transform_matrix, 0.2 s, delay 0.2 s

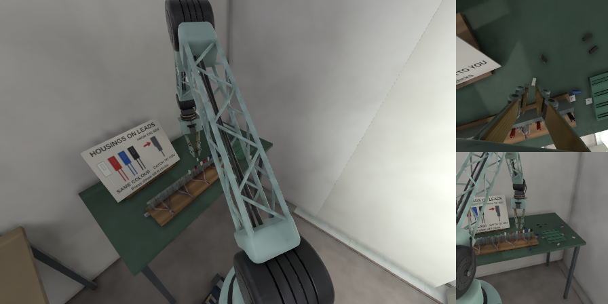R 758 -394 75, -10 3 -99, -45 -89 2, 19. Camera 34 145 820, 49 -58 -65, -76 -65 0
matrix: 0.887 -0.450 -0.099 0.758 -0.449 -0.893 0.030 -0.394 -0.102 0.018 -0.995 0.075; gripper: 0.019

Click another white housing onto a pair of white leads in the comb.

matrix: 0.861 -0.508 -0.002 0.762 -0.508 -0.861 -0.002 -0.403 0.000 0.002 -1.000 0.050
